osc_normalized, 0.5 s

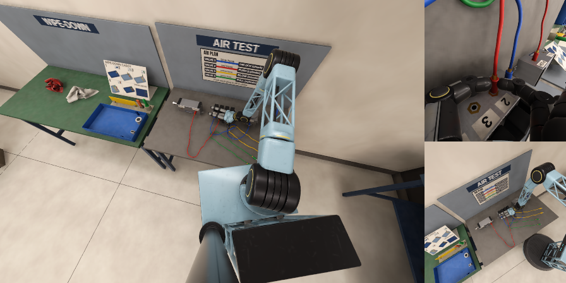R 736 40 44, 43 62 -65, 20 64 74, 7, tips 0 -18 157, 30 126 155, 0 13 160, -30 125 156. Camera 2 195 1093, 45 -6 -89, -13 -99 0

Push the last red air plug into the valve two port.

[0.047, -0.018, 0.001, 0.000, 0.000, 0.000, 1.00, 0.000, 0.000, 0.000, 0.000, 0.000, 0.000, 0.000, 0.000, 0.000, 0.000, 0.000, 0.000]
